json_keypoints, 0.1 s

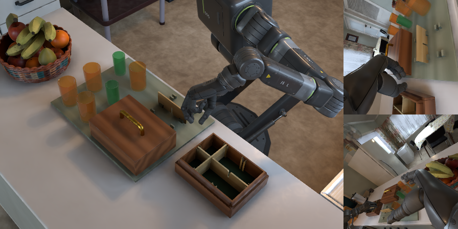R 454 -131 302, -14 97 -19, 99 14 -2, 96, tips 15 -12 123, 21 106 124, 4 106 125, -13 107 122, -28 104 102. L 410 436 96, 33 30 -90, -78 62 -8, 13, tips 15 -33 124, 24 -61 125, 6 -61 125, -10 -41 65, -22 -40 58. Base. Camera 868 1167 1039, -31 -60 -73, -90 44 2
{"right": {"points": [470.8, -248.0, 325.3, 396.8, -139.4, 303.1, 511.7, -123.4, 301.0], "thumb": [14.9, -12.0, 123.1], "index": [21.1, 105.6, 124.2], "middle": [3.9, 106.3, 125.3], "ring": [-12.6, 106.7, 121.6], "little": [-28.1, 104.4, 102.2]}, "left": {"points": [370.8, 400.4, 203.1, 397.3, 446.4, 94.3, 423.1, 426.1, 96.9], "thumb": [14.6, -32.8, 124.2], "index": [23.6, -60.7, 125.2], "middle": [6.2, -60.6, 125.0], "ring": [-9.9, -40.6, 64.5], "little": [-21.9, -39.6, 58.0]}, "base": [0.0, 0.0, 0.000]}

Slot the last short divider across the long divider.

{"right": {"points": [471.1, -248.0, 325.0, 397.0, -139.4, 303.1, 511.9, -123.5, 301.0]}, "left": {"points": [389.7, 351.1, 202.8, 402.6, 401.6, 93.4, 433.6, 389.4, 96.5], "thumb": [14.6, -32.6, 124.2], "index": [24.1, -60.7, 125.2], "middle": [6.2, -60.7, 124.9], "ring": [-9.9, -40.6, 66.0], "little": [-21.8, -39.7, 58.1]}}
